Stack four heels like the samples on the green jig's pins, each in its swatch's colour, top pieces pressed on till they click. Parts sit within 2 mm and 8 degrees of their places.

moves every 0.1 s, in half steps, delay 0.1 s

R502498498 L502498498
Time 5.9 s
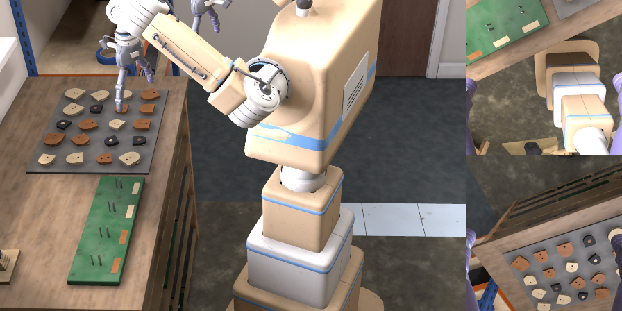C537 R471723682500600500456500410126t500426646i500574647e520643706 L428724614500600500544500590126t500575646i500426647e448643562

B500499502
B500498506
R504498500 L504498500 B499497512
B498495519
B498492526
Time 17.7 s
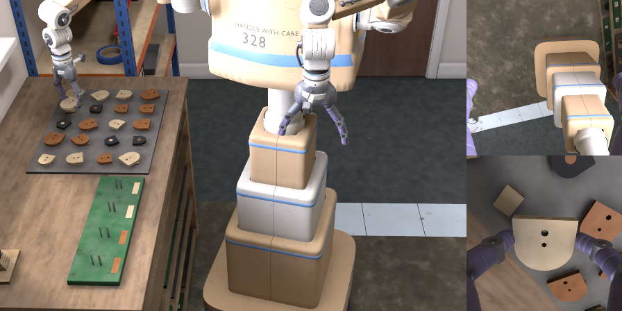C537 R359784700499600500578501437054t500465646i500535647e398685724 L538724561500600500404500529126t500575646i500426647e586644588

R531498375500532500500
R533498375498532500500
R531498375498532498500
R531498375500532498500
R529496380500530500500
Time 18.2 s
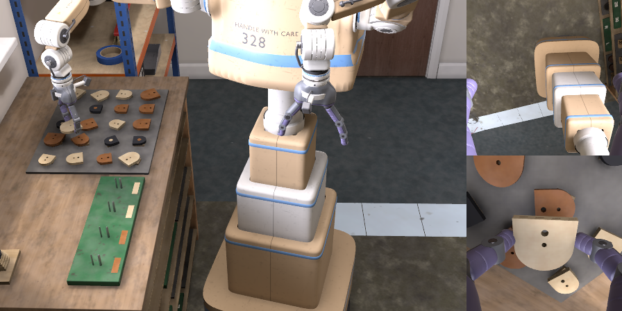C537 R366784663500600500555500416054t500465646i500535647e390690705 L538724561500600500404500529126t500575646i500426647e586643588

R531496375498530500500
R533496377498532500500e497510384
R537498377500532502500
R541496381500530502500
R549498382498532500500e527508384
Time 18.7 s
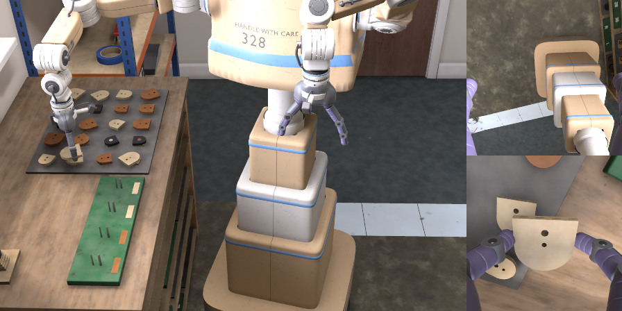C537 R374784630500600501530501404054t500465646i500535647e388693677 L537724561500600500404500529126t500575646i500426647e586643588

R556498388498532500500e538498387
R560496387498530502500e550494384
R562496395498528502500
R565496403500524500500
R556498422500516500500e567504409
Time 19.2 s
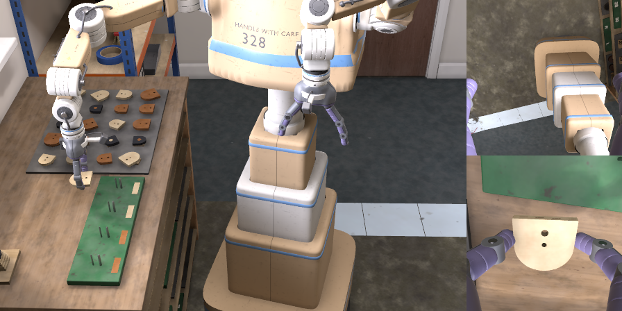C537 R387784600499600500502500400054t500465646i500535647e399694648 L538724561500600500404500529126t500575646i500426647e586643588

R544496441498508500500
R529494462
R520494476
R511496489
hold
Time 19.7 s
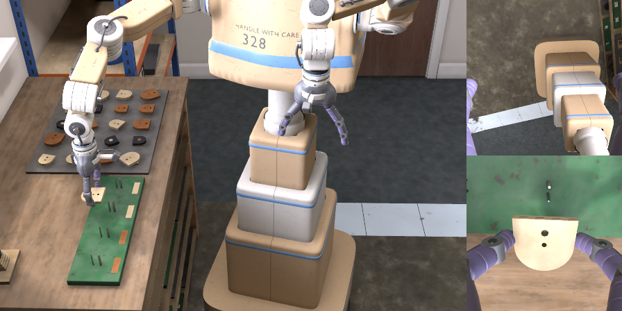C537 R397784584500600500494500400054t500465646i500535647e411694633 L538724561500600500404500529126t500575646i500426647e586643588

hold
hold
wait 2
R505498508
hold
hold
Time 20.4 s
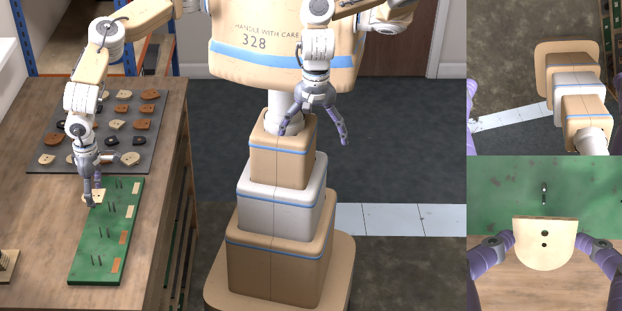C537 R398784584500600500494500400054t500465646i500535647e412695633 L538724561500600500404500529126t500575646i500426647e586643588

hold
R514496503502500502500
R524498502502500504500
R536498501500500506500
R540500503500500506500
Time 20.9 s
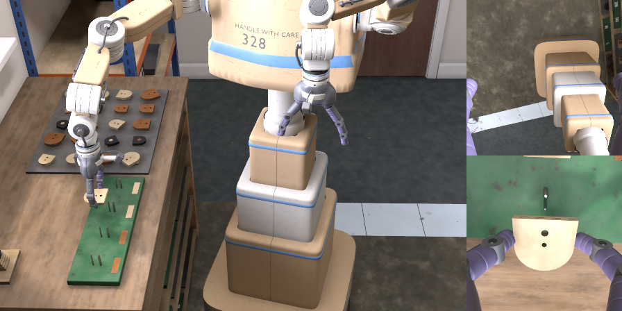C537 R400785584499600501494501400054t500465646i500535647e412695632 L537724561500600500404500529126t500575646i500426647e586643588

R534504503500500504500
R524510504500500502500
R514510503
R506508504
R502508504
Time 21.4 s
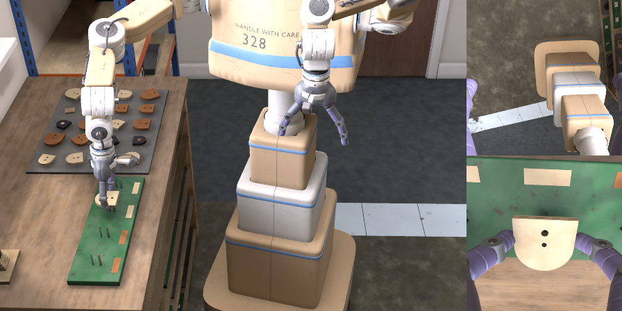C537 R406787584496600501494501400054t500465646i500535647e412696632 L538724561500600500404500529126t500575646i500426647e586643588

R502508504
R502504504
hold
hold
hold
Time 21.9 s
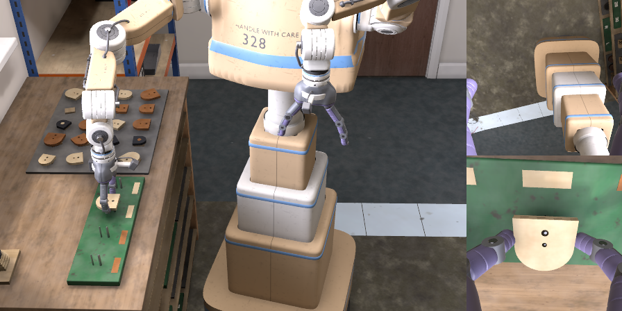C537 R406789584496600501494501400054t500465646i500535647e413697632 L538724561500600500404500529126t500575646i500426647e586643588

R502502504
R502508504
R502514504
R502516504
R502518502
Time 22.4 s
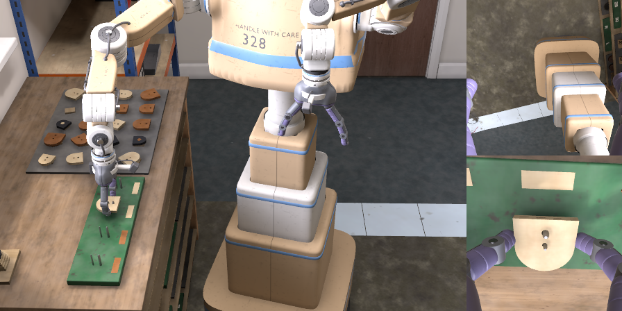C537 R406792584496600501494501400054t500465646i500536647e413699632 L538724561500600500404500529126t500575646i500426647e586643588

R504518502t500504499i500493499
R504512504t500502500i500498500
R502504504t500499500i500501500
R502500504t500497500i500503500
Rt500496500i500505500
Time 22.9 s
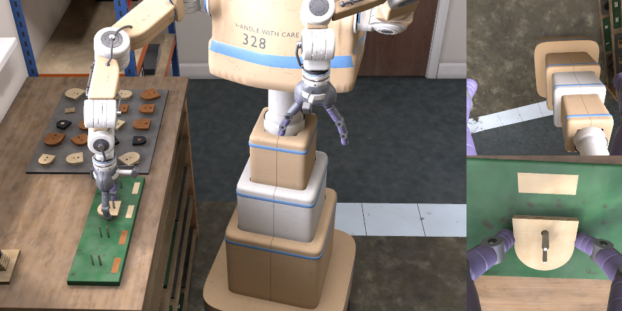C537 R406796584496600501494501400055t500464646i500536646e415701631 L538724561500600500404500529126t500575646i500426647e586643588

hold
Ri500505501
R502496504t500499500i500506501
R502482502i500507501
R504462506t500501500i500505501
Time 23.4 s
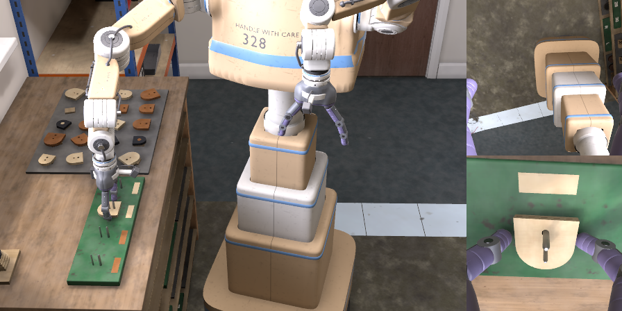C537 R406796584496600501494501400062t500460646i500539647e414701631 L538724561500600500404500529126t500575646i500426647e586643588

R510440521500494500500t500501500i500499500
R517430545500484500500i500497500e453444536
R528452580502468498500e442454558
R538480611502454498500i500498500e437478575
R543496625502446496500e442490585
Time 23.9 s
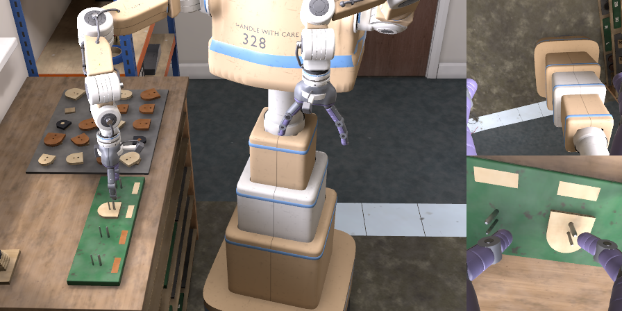C537 R410784595496600500511501401062t500461646i500540647e404692640 L538724561500600500404500529126t500575646i500426647e586643588

R538498628502446496500
R515498625504446496500
R491500625504446496500
R474512612504450496500
R469526599504458498500
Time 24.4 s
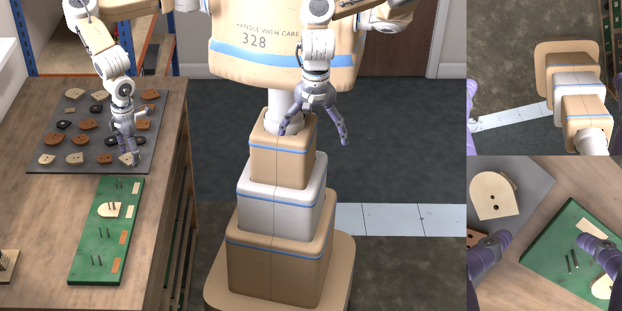C537 R414784627499600499556500417062t500461646i500539647e391690665 L538724561500600500404500529126t500575646i500426647e586643588

R481530568502476498500
R495528538502490500500
R501516518
R502504506500500500500
hold
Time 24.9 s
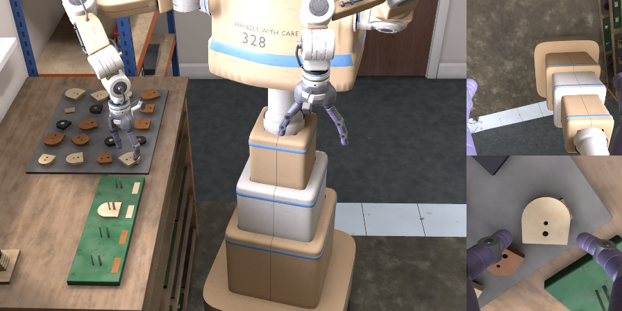C537 R410791640499600501569501427062t500461646i500539647e388693679 L538724561500600500404500529126t500575646i500426647e586643588

hold
hold
hold
R502496498
hold
hold
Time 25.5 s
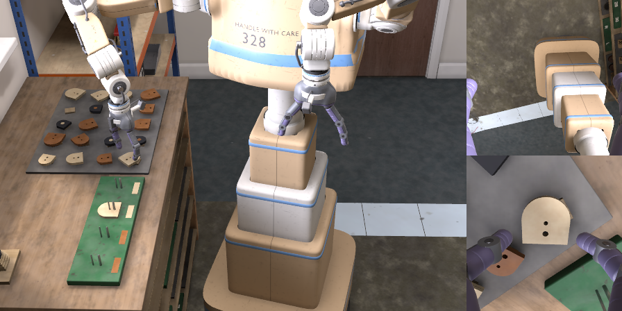C537 R410791640500600500569500427062t500461646i500539647e388693680 L538724561500600500404500529126t500575646i500426647e586643588

hold
R504510500
R504522500
R504526502
R504522504t500505500i500495500
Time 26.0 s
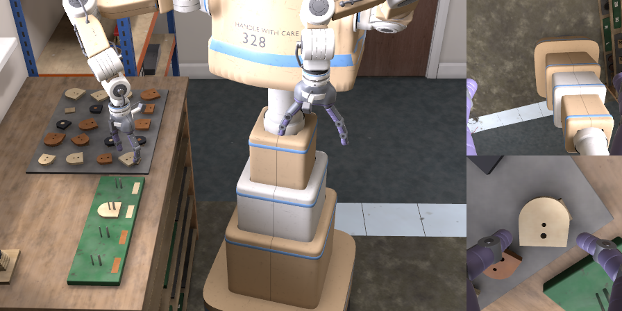C537 R411793640500600500569500427062t500461646i500539647e388694678 L538724561500600500404500529126t500575646i500426647e586643588

R504514504
R502506502t500505500i500495500
Rt500505500i500494500
Rt500505500i500494500
Rt500501500i500499500
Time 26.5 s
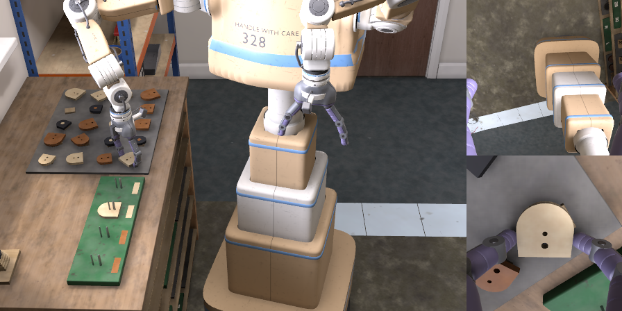C537 R411797640500600500569500427052t500466646i500535647e389696677 L538724561500600500404500529126t500575646i500426647e586643588

Rt500504499i500494498
R502482502t500506498i500490497
R504464500500496500500i500490498
R507446489500478500500t500507499
R510436477500456500500
R515448463500438500500
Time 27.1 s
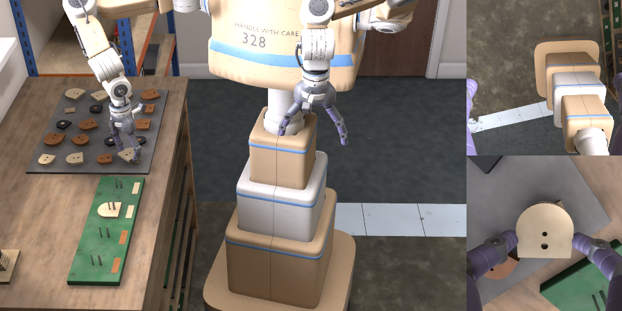C537 R411793639500600500571500429048t500468646i500533646e388694678 L537724561500600500404500529126t500575646i500426647e586643588

R520468450500430500500t500506499
R522486442500426502500
R524494440500424502500e519494428
R524496440500424500500e521492432
R524496440500424500500e523494436
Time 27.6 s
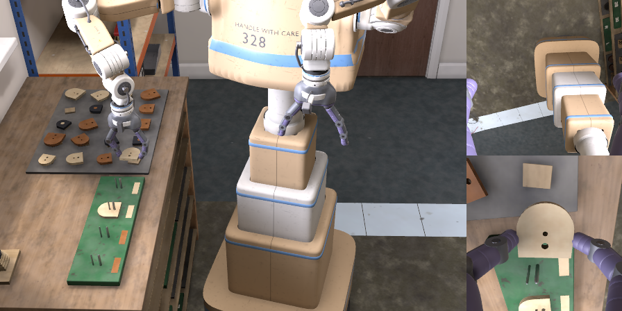C537 R416784626499600500599501488048t500468646i500533647e391691666 L537724561500600500404500529126t500575646i500426647e586643588

R524498442500424500500e527498436
R524496442500424500500e530496440
R521496438498424500500e532494441
R518498441498424500500e534492441
R512498439498424500500e534494445
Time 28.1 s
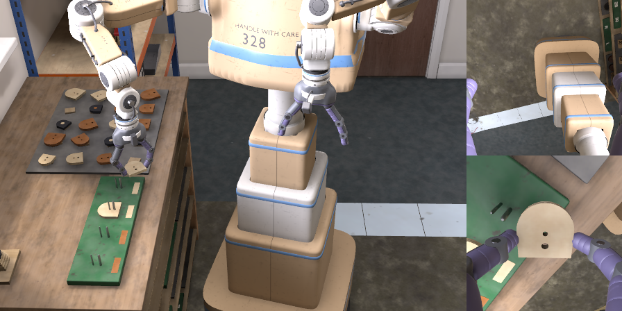C537 R421784609500600500584500555048t500468646i500533647e397689650 L538724561500600500404500529126t500575646i500426647e586643588

R503496438498424500500e534494447
R492496440500424500500
R485496439498424500500
R480496443498436502500
R478496447498452502500
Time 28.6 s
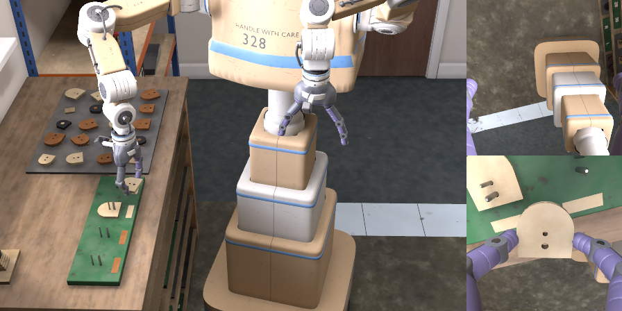C537 R420784593500600501529499596048t500468646i500533647e407687637 L538724561500600500404500529126t500575646i500426647e586643588

R481496459498472500500
R488498473498488500500
R495496488
R500496498
hold
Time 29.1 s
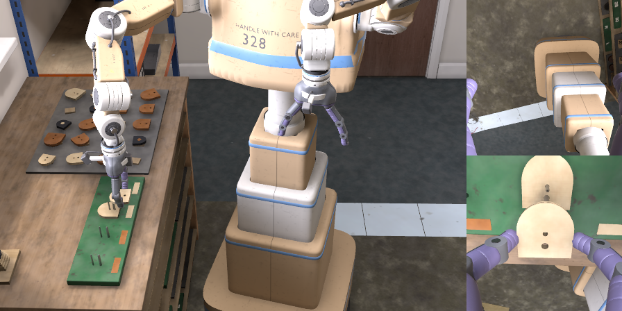C537 R416784583500600500505500600048t500468646i500533647e413687631 L538724561500600500404500529126t500575646i500426647e586643588

hold
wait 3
R502496506
hold
hold
hold
